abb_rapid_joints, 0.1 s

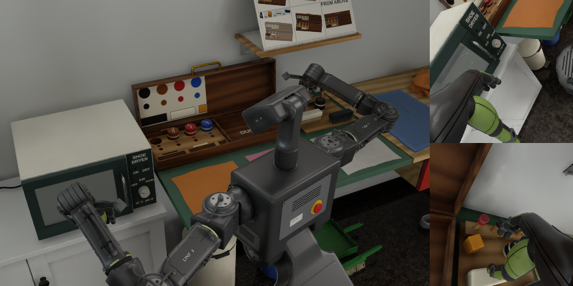R joints 97 91 -79 108 -125 83 -122, 432 -554 103, 12 -11 -99, 71 -69 16, 57, tips 15 11 124, 24 82 125, 6 83 125, -10 40 66, -21 39 60. L joints 89 115 -62 110 124 -93 -42, 235 472 123, -6 6 -100, -70 71 9, 96, tips 15 12 123, 21 -106 124, 4 -106 125, -13 -107 122, -28 -104 102. Torso joints 278. Base. Camera -673 814 1056, 64 -52 -57, -63 -78 0
T_ROB_R: MoveAbsJ [96.8,91.1,-79.2,107.9,-124.6,82.8,-121.6], vmax, fine, tool0;
T_ROB_R: g_MoveTo 56.6;
T_ROB_R: Set_thumb [14.9,11.0,124.4];
T_ROB_R: Set_index [23.8,82.2,125.4];
T_ROB_R: Set_middle [6.0,82.9,124.9];
T_ROB_R: Set_ring [-9.7,40.0,66.0];
T_ROB_R: Set_little [-21.0,39.4,59.6];
T_ROB_L: MoveAbsJ [89.3,114.5,-62.1,109.8,123.6,-92.8,-42.1], vmax, fine, tool0;
T_ROB_L: g_MoveTo 96.0;
T_ROB_L: Set_thumb [15.1,12.0,123.1];
T_ROB_L: Set_index [21.1,-105.7,124.2];
T_ROB_L: Set_middle [4.0,-106.2,125.3];
T_ROB_L: Set_ring [-12.5,-106.9,121.5];
T_ROB_L: Set_little [-28.1,-104.4,102.2];
Set_torso [278.3];
Set_base [0.0,0.0,0.0];

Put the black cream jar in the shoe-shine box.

T_ROB_R: MoveAbsJ [95.7,91.4,-78.4,101.8,-126.4,82.8,-122.6], vmax, fine, tool0;
T_ROB_R: g_MoveTo 56.5;
T_ROB_R: Set_thumb [15.0,11.1,124.4];
T_ROB_R: Set_index [23.8,82.4,125.4];
T_ROB_R: Set_middle [5.9,83.1,124.9];
T_ROB_R: Set_ring [-9.7,39.9,66.0];
T_ROB_R: Set_little [-20.7,39.4,59.6];
